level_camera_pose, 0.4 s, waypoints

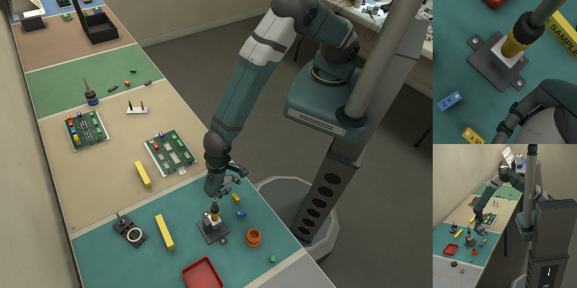R 45 791 502, 52 80 31, -69 60 -41, 19, tips 20 5 124, 20 38 112, 6 40 64. Base. Camera 849, 1 75 66, 100 -1 0
R511698375552580531431560459019t500500500i500500500m500500500 B500500500

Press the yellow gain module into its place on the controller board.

R512699375551580531431559458020i500498497
